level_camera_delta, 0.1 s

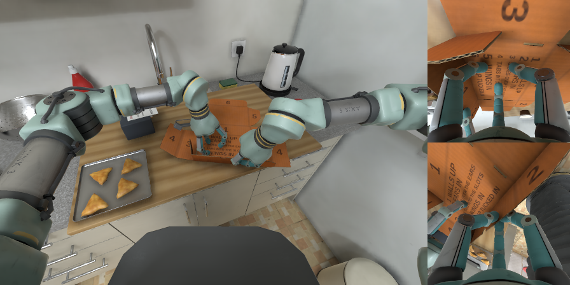R 87 444 337, -25 93 27, -2 27 -96, 0, tips 0 -8 143, 5 5 142, -5 4 142. L -8 475 428, 22 98 0, -46 11 88, 44, tips 0 29 146, 26 -16 146, -26 -15 147. Base. Head 0 47. Camera 527, 0 73 68, 100 0 0

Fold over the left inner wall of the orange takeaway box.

R501498513500500500517t500518489i479486482m521487482 L500511499499500500501t500502501i500502501m500500499 B500500500 E499500
